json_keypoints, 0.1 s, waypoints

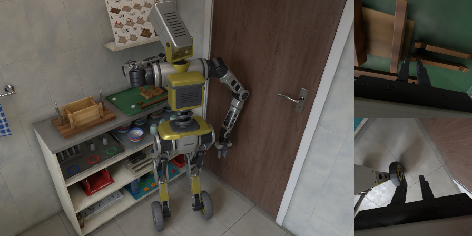R 81 -330 466, 0 0 -100, 0 -100 0, 30. L 486 -11 877, 0 -1 -100, 42 -91 1, 17. Base. Camera -1228 371 1743, 81 -23 -55, -27 -96 0
{"right": {"points": [80.8, -330.1, 585.6, 81.0, -305.2, 465.6, 81.0, -355.3, 465.7]}, "left": {"points": [485.6, -10.2, 996.7, 493.7, -28.0, 876.9, 478.1, 5.9, 876.6]}, "base": [0.0, 0.0, 0.000]}

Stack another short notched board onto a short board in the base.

{"right": {"points": [81.3, -330.2, 585.7, 81.2, -305.1, 465.7, 81.2, -355.2, 465.7]}, "left": {"points": [485.9, -12.4, 1009.0, 494.1, -29.2, 889.0, 478.5, 4.7, 889.0]}}
